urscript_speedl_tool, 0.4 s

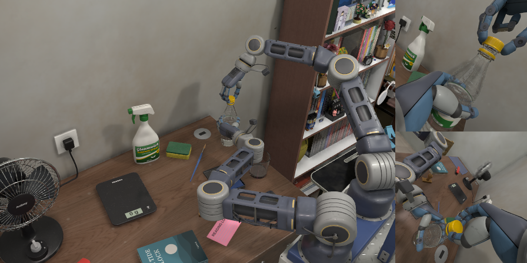R 145 992 1396, -1 100 0, -83 -1 -55, 24, tips 13 21 104, 20 57 105, 4 57 105, -8 37 47. L 147 1108 1416, 15 13 98, 99 0 -15, 43, tips 12 -7 105, 17 -62 105, 3 -62 105, -10 -64 102. Camera 1263, 1 64 77, 100 -2 0

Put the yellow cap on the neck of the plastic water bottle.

speedl(in_tool([0.000, 0.000, 0.019, 0.00, 0.00, 0.00]), a=5) # right
rq_move(228) # right
set_thumb([0.000, 0.000, 0.000]) # right
set_index([0.000, 0.000, 0.000]) # right
set_middle([0.000, 0.000, 0.000]) # right
set_ring([0.000, 0.000, 0.000]) # right
speedl(in_tool([0.000, 0.000, 0.000, 0.00, 0.00, 0.00]), a=5) # left
rq_move(167) # left
set_thumb([0.003, 0.000, 0.000]) # left
set_index([0.000, 0.000, 0.000]) # left
set_middle([0.000, 0.000, 0.000]) # left
set_ring([0.000, 0.000, 0.000]) # left
